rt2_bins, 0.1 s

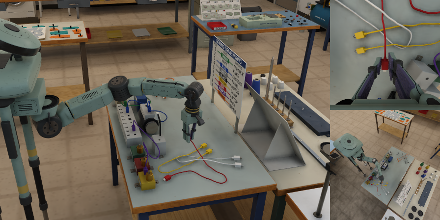R 867 -59 87, -3 7 -100, -93 -38 0, 18. Base. Camera 513 -1520 1060, 14 86 -49, 99 -15 1

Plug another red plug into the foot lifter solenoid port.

0 128 128 128 128 128 128 238 128 128 128
